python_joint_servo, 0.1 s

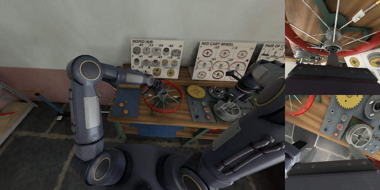R joints -37 20 -75 92 3 70 -67, 389 -423 216, 0 0 -100, 50 -86 0, 110. L joints -15 46 15 94 -10 16 149, 536 -108 123, 33 -58 -74, 87 50 0, 0. Torso joints 480. Base. Head 5 52. Camera 48 5 679, 61 5 -79, 9 -100 0
right.servo_j([-0.638, 0.342, -1.318, 1.612, 0.056, 1.229, -1.171])
right.gripper.move(0.110)
left.servo_j([-0.269, 0.807, 0.255, 1.641, -0.181, 0.274, 2.596])
left.gripper.move(0.000)
torso.move(0.480)
base.move(0.000, 0.000, 0.000)
head.move(0.087, 0.906)

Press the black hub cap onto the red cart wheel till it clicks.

left.servo_j([-0.270, 0.813, 0.253, 1.642, -0.181, 0.267, 2.595])
